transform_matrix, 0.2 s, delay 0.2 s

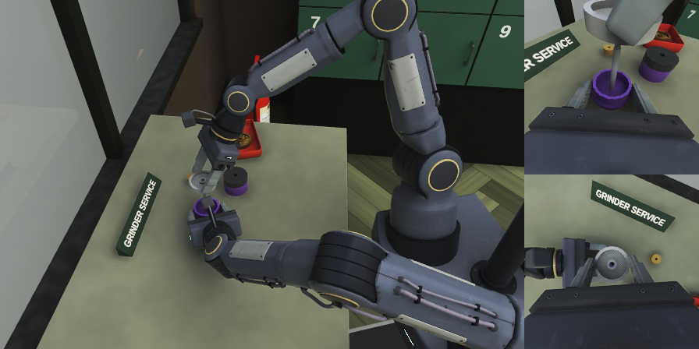R 524 -339 125, 46 8 -88, 17 -98 0, 60. L 523 -333 15, 8 -91 -42, -100 -9 0, 68. Base. Camera 540 377 845, -15 -69 -71, -97 22 -1
right matrix: 0.870 0.174 0.462 0.524 0.156 -0.985 0.077 -0.339 0.468 0.005 -0.884 0.125; gripper: 0.060
left matrix: 0.042 -0.996 0.082 0.523 -0.414 -0.092 -0.906 -0.333 0.909 0.004 -0.416 0.015; gripper: 0.068
base: 0.000 0.000 0.000

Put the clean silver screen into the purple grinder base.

right matrix: 0.870 0.174 0.462 0.525 0.156 -0.985 0.078 -0.339 0.468 0.004 -0.884 0.119; gripper: 0.050
left matrix: 0.040 -0.996 0.083 0.523 -0.421 -0.092 -0.902 -0.333 0.906 0.001 -0.423 0.012; gripper: 0.059
base: 0.000 0.000 0.001
